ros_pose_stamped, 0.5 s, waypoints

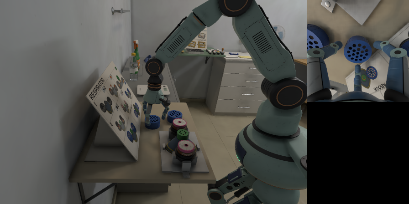R 466 3 45, 1 1 -100, 93 36 2, 85, tips 0 -51 147, 44 25 146, -44 25 146. Base. Camera 322 717 499, 18 -87 -46, -98 -21 3
pose: {position: {x: 0.4655, y: 0.0031, z: 0.0449}, orientation: {x: 0.567, y: 0.824, z: 0.007, w: 0.004}}
gripper: {position: 0.0854}
thumb: {thumb_x: 0.0000, thumb_y: -0.0506, thumb_z: 0.1466}
index: {index_x: 0.0443, index_y: 0.0253, index_z: 0.1464}
middle: {middle_x: -0.0440, middle_y: 0.0250, middle_z: 0.1462}
base: {forward: 0.0000, left: 0.0000, turn_left: 0.000}

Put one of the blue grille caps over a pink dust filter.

pose: {position: {x: 0.4649, y: 0.0032, z: 0.0411}, orientation: {x: 0.568, y: 0.823, z: 0.014, w: 0.002}}
gripper: {position: 0.0629}
thumb: {thumb_x: 0.0000, thumb_y: -0.0386, thumb_z: 0.1466}
index: {index_x: 0.0333, index_y: 0.0192, index_z: 0.1464}
middle: {middle_x: -0.0330, middle_y: 0.0190, middle_z: 0.1462}
base: {forward: -0.0006, left: -0.0003, turn_left: 0.000}
